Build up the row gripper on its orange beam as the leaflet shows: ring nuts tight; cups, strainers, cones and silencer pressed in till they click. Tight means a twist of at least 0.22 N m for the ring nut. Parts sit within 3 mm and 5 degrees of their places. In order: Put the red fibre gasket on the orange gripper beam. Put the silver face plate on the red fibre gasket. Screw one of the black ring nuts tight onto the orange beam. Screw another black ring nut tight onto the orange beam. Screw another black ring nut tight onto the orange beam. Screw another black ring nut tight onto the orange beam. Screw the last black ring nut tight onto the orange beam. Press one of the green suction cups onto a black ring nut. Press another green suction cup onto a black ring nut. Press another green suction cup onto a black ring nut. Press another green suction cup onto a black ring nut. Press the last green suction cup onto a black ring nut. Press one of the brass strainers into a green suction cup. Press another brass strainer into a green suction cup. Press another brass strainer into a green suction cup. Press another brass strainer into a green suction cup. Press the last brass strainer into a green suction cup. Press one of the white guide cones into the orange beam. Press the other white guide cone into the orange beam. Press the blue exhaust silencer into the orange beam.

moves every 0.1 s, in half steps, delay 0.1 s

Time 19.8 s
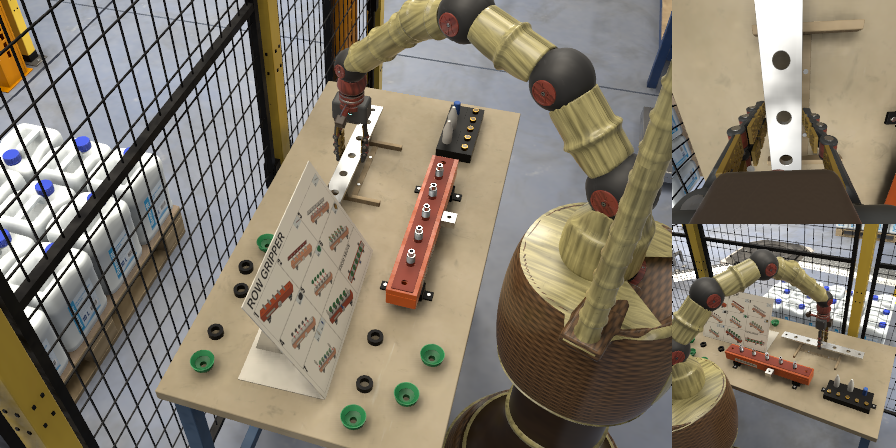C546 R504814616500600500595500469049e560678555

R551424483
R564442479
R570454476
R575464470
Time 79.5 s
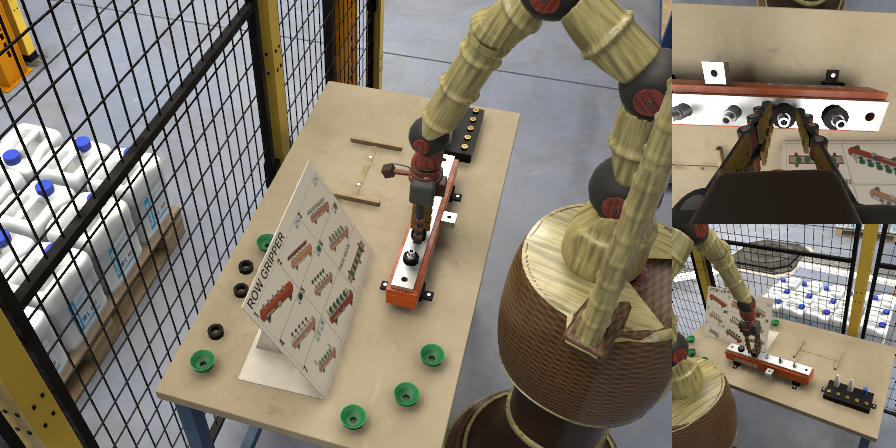C546 R541802531500600500477500403033e583638508

hold
R502498500500500500511
hold
hold
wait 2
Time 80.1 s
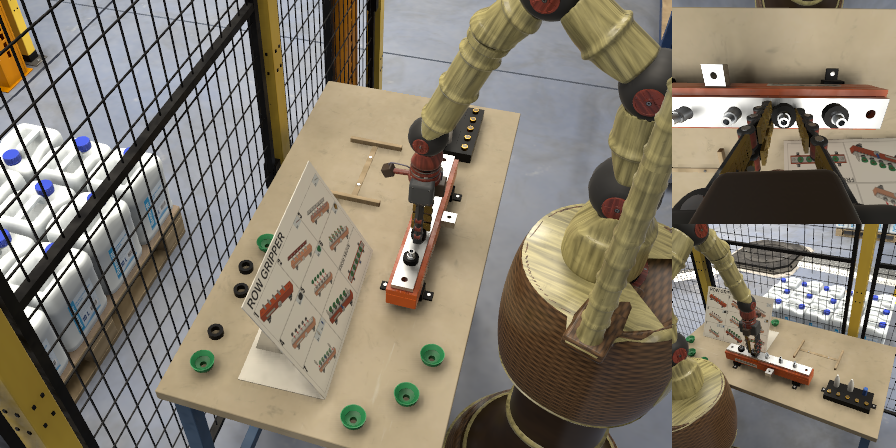C546 R541802531500600500474500403033e583639508

hold
hold
hold
R504496501500494502500
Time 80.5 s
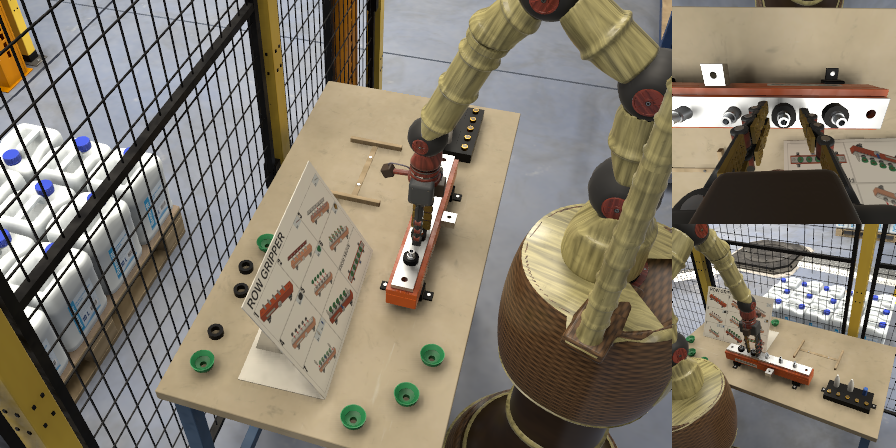C546 R541802531500600500474500403044e582639508

R504496501500472502500
R504496499500446500500
R502498498500418498500
R502498500500400500500
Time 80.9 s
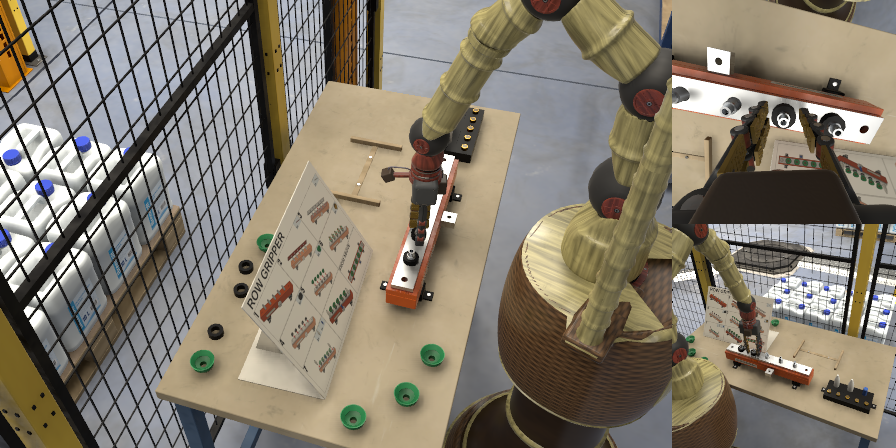C546 R541802531500600500494500400044e583638508

R502498500500392500500
R504496501502388500500
R504496501502388500500
R502496500500388500500
